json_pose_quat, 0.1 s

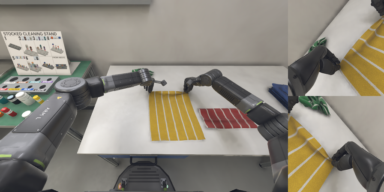R 597 -297 841, 0 0 -100, 97 25 0, 0, tips 16 36 124, 22 49 125, 4 49 125, -12 47 121, -27 49 110. L 599 -46 839, 0 1 -100, -96 29 1, 0, tips 15 -36 124, 21 -49 125, 4 -47 125, -12 -47 122, -27 -48 109. Base. Head 0 47. Camera 95 -2 1373, 65 0 -76, 0 -100 0
{"right": {"position": [0.597, -0.297, 0.841], "rotation": [0.001, -0.612, -0.791, 0.001], "gripper": 0.000, "thumb": [0.016, 0.036, 0.124], "index": [0.022, 0.049, 0.125], "middle": [0.004, 0.049, 0.125], "ring": [-0.012, 0.047, 0.121], "little": [-0.027, 0.049, 0.110]}, "left": {"position": [0.599, -0.046, 0.839], "rotation": [0.000, -0.594, 0.804, 0.004], "gripper": 0.000, "thumb": [0.015, -0.036, 0.124], "index": [0.021, -0.049, 0.125], "middle": [0.004, -0.047, 0.125], "ring": [-0.012, -0.047, 0.122], "little": [-0.027, -0.048, 0.109]}, "base": [0.000, 0.000, 0.000], "head": [0.000, 0.821]}

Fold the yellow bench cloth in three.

{"right": {"position": [0.610, -0.297, 0.829], "rotation": [-0.001, -0.615, -0.789, -0.001], "thumb": [0.016, 0.045, 0.122], "index": [0.021, 0.044, 0.123], "middle": [0.004, 0.047, 0.124]}, "left": {"position": [0.612, -0.046, 0.827], "rotation": [0.000, -0.600, 0.800, 0.004], "thumb": [0.016, -0.045, 0.121], "index": [0.020, -0.043, 0.123], "middle": [0.004, -0.047, 0.124], "ring": [-0.012, -0.048, 0.122]}}
